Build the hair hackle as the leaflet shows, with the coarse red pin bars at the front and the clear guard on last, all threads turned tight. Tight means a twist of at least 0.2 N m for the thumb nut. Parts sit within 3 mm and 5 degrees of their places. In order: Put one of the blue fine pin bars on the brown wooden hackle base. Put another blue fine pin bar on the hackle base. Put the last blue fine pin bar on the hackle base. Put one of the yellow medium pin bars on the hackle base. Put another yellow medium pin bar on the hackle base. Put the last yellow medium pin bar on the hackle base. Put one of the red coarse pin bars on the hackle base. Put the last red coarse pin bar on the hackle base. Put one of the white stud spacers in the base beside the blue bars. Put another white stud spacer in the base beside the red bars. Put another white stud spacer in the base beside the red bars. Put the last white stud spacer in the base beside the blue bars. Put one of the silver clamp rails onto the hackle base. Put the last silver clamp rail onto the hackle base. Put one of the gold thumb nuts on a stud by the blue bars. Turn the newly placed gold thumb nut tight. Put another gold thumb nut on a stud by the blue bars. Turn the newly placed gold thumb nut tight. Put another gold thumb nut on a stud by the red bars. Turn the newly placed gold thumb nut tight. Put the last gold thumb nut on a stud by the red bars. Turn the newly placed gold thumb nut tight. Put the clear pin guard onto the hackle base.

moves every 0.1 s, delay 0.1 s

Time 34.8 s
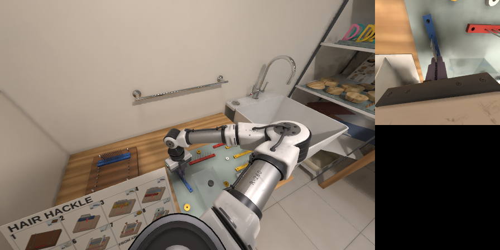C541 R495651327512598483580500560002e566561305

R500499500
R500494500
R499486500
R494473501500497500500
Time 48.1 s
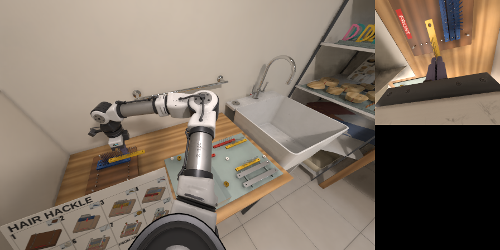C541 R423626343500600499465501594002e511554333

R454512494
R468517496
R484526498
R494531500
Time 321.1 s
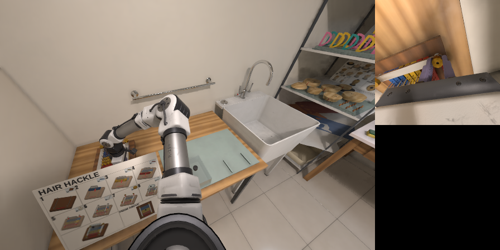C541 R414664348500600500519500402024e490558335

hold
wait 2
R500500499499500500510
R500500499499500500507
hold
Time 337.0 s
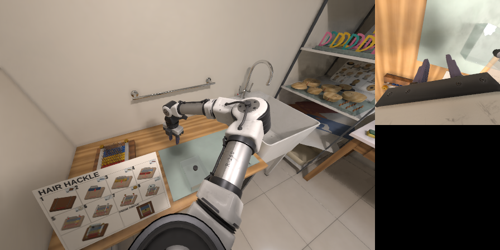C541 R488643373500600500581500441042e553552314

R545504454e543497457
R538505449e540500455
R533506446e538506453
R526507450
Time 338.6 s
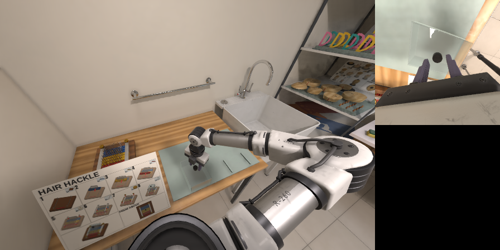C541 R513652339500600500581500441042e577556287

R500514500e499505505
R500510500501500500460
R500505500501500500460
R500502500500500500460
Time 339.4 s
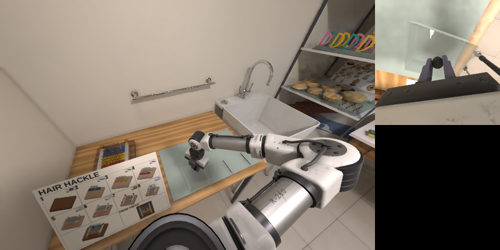C541 R513657339500600500581500441025e577559289

R500493500
R499485501
R496471505
R491459511e492479502
R483452521e488483511
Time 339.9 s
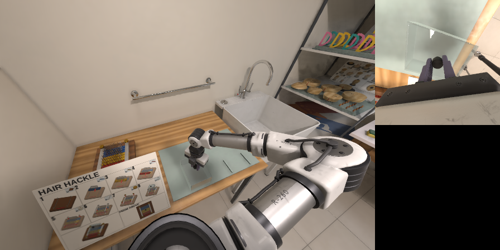C541 R513652340500600500581500441025e577556288

R475452529e487497521
R466458536
R459466538
R452476537500501500500
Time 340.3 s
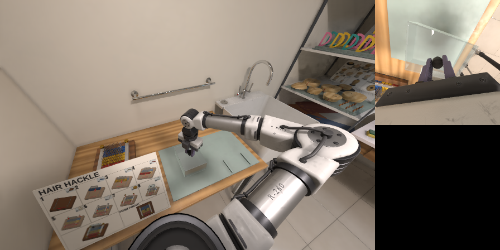C541 R503634350500600500581500441025e571553295

R447483534e459497544
R443492529e455500543
R440497524e453502540
R437500518501501500500e451504537
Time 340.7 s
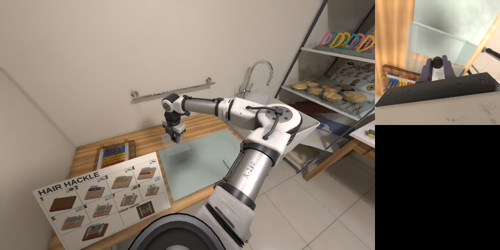C541 R483626364500600500580500440025e555552313

R435499513e450504532
R434499507e449504528
R434500503500501501500e448504524
R434500499e448504520
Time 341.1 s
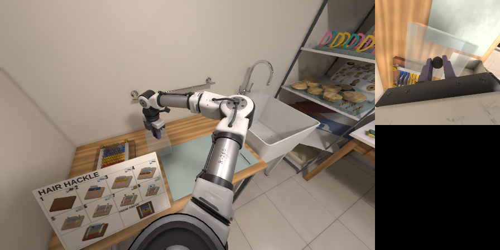C541 R457626370500600500580500439025e535553326

R435500497e446505517
R434499494e445505513
R434499493500501500500e443506510
R434501492e442507506
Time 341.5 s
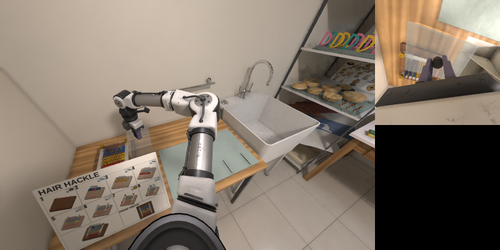C541 R431626369500600500579500439025e513555333

R435502492e441507502
R437504492501501500500e440511499
R440505493e443512495
R449508495e450513493
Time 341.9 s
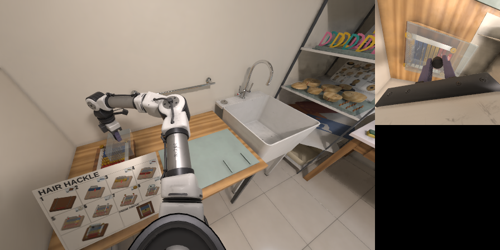C541 R402627365501600500578499437025e483560334

R460511498500500501500e460511492
R477512500e477509495
R491511501e491508499
R500508501
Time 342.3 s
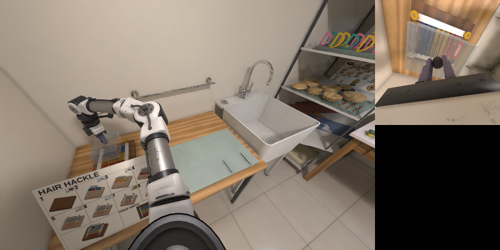C541 R388631364500600500578500437025e472563332

hold
hold
R500499499
hold
R500500500
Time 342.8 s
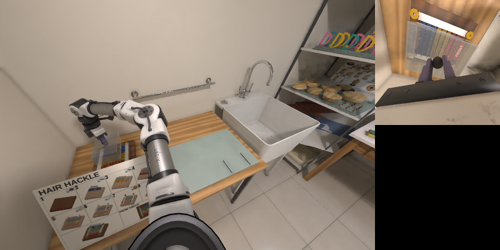C541 R388633364500600500578500437025e472565332

R500503501500501500500
R500506501
R500508500
R500510500
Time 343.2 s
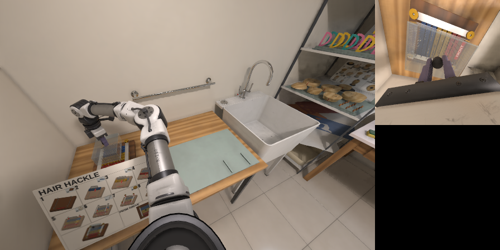C541 R388635365500600500577500436025e471566332

R500514500
R500517500
R500519500
R500519500
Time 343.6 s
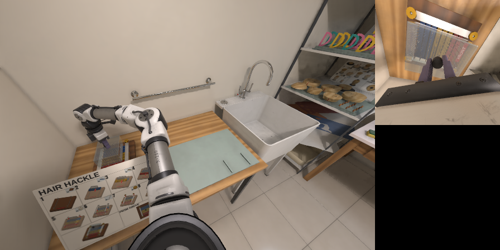C541 R388641365500600500577500437025e471569333

R500518500e497507500
R500515500e497506500
R500511500e498504500
R500506500
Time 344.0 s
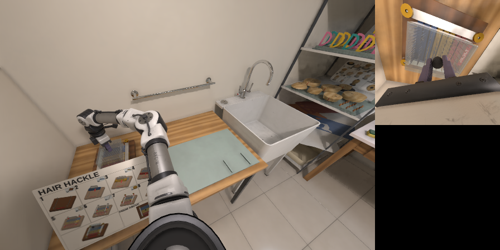C541 R388648365500600500577500437025e470572333

R500502500
hold
hold
R500501500500500500511
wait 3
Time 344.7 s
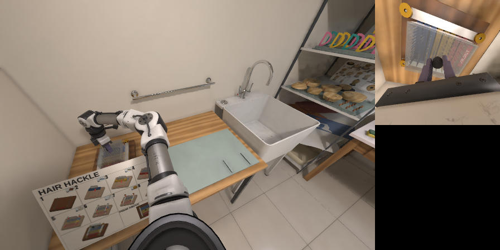C541 R387649365500600500577500437025e470573333

hold
hold
R500496500
R500489500
R500476500500500500534
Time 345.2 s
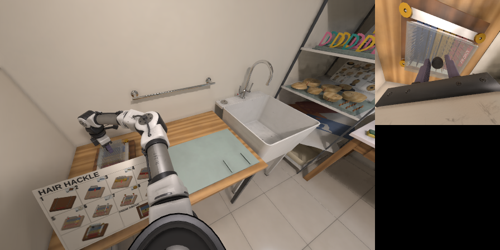C541 R387649365500600500577500437036e470573333

R501462499
R505450495e510470499
R510442488e516463499
R514445482
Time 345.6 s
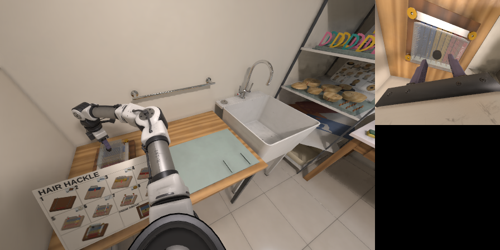C541 R388635364500600500577500437058e472566333

R516456480
R515470482
R511481487
R506489492
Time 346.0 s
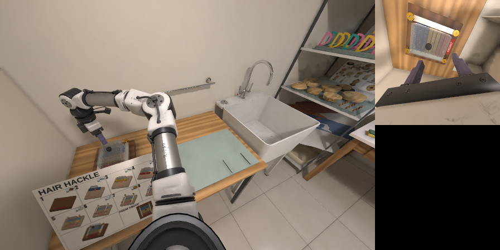C541 R394617357500600501577501436070e481554333

R503496497
hold
hold
hold
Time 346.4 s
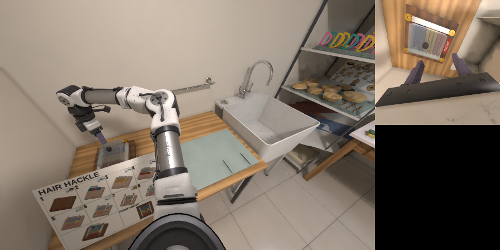C541 R396614355500600500577500436070e483553332

hold
hold
hold
hold
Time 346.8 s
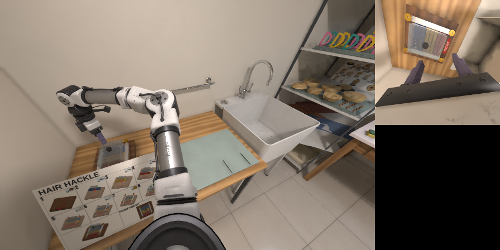C541 R396614355500600500577500436070e483553332

hold
hold
hold
hold
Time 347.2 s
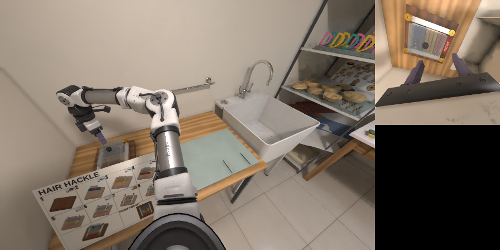C541 R396614355500600500577500436070e483553332

done
